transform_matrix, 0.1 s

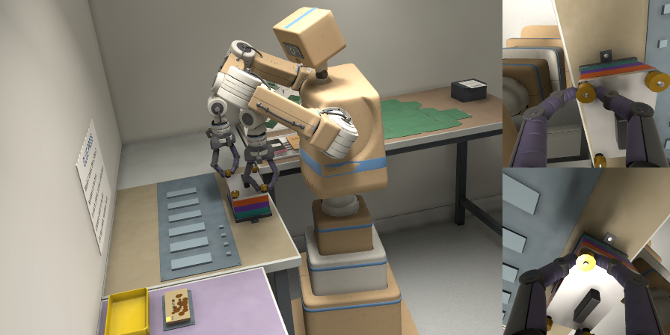R 371 -47 100, 0 0 -100, -80 -60 0, 21, tips 0 -19 146, 0 18 147. L 251 101 99, -1 -1 -100, 100 5 -1, 21, tips 0 19 145, 0 -18 146. Base. Camera 198 1623 810, 5 -92 -39, -99 0 -12
right matrix: 0.597 -0.802 -0.003 0.371 -0.802 -0.597 0.004 -0.047 -0.005 0.000 -1.000 0.100; gripper: 0.021; thumb: 0.000 -0.019 0.146; index: 0.000 0.018 0.147
left matrix: -0.050 0.999 -0.007 0.251 0.999 0.050 -0.007 0.101 -0.006 -0.007 -1.000 0.099; gripper: 0.021; thumb: 0.000 0.019 0.145; index: 0.000 -0.018 0.146
base: 0.000 0.000 0.000

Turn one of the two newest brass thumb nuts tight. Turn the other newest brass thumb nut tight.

right matrix: 0.116 -0.993 -0.002 0.371 -0.993 -0.116 0.005 -0.048 -0.005 0.001 -1.000 0.100; gripper: 0.006; thumb: 0.000 -0.016 0.145; index: 0.000 0.016 0.146
left matrix: 0.440 0.898 -0.002 0.251 0.898 -0.440 -0.006 0.103 -0.006 0.001 -1.000 0.099; gripper: 0.006; thumb: 0.000 0.011 0.142; index: 0.000 -0.005 0.141
